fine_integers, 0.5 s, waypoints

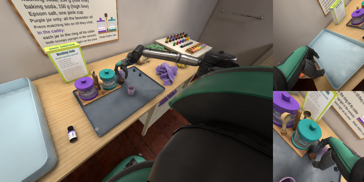R 550 -355 75, 0 0 -100, 97 26 0, 50, tips 15 14 125, 24 79 126, 6 79 125, -10 40 66, -22 39 60. L 407 386 298, -1 -1 -100, -97 26 1, 29, tips 15 -17 124, 15 -78 125, 6 -44 74, -10 -40 66, -22 -39 59. Base. Head -42 42. Camera 115 -56 495, 46 -50 -73, -66 -74 8
55020,-35513,7483,-19097,-24914,28,4965,1462,1440,12454,2353,7886,12564,635,7925,12529,-977,4032,6613,-2157,3901,5971,40658,38579,29833,18992,-24816,40,2911,1480,-1653,12410,1502,-7753,12484,609,-4375,7400,-969,-4039,6568,-2163,-3948,5947,0,0,0,-7326,7345

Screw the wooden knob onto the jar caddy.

55093,-35555,3755,-19102,-24922,22,4982,1471,1418,12454,2351,7890,12561,631,7984,12523,-982,3956,6559,-2059,3910,5927,40679,38569,29829,18992,-24814,40,2893,1495,-1658,12412,1503,-7765,12485,610,-4376,7410,-970,-4042,6580,-2151,-3943,5926,1,-8,-2,-7321,7343
